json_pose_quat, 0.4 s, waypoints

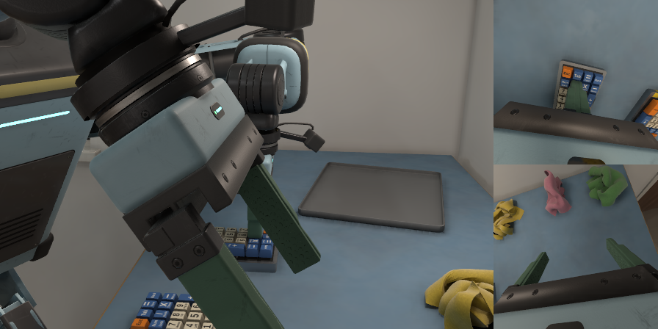R 690 -207 210, 52 22 -83, 39 -92 1, 110. L 428 197 43, 0 0 -100, 44 -90 0, 0. Base. Camera 805 -443 363, -50 82 -28, 85 52 1
{"right": {"position": [0.690, -0.207, 0.210], "rotation": [0.056, -0.936, -0.190, -0.290], "gripper": 0.110}, "left": {"position": [0.428, 0.197, 0.043], "rotation": [0.002, -0.975, -0.224, -0.002], "gripper": 0.000}, "base": [0.000, 0.000, 0.000]}

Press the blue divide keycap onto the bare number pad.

{"left": {"position": [0.428, 0.197, 0.049]}}
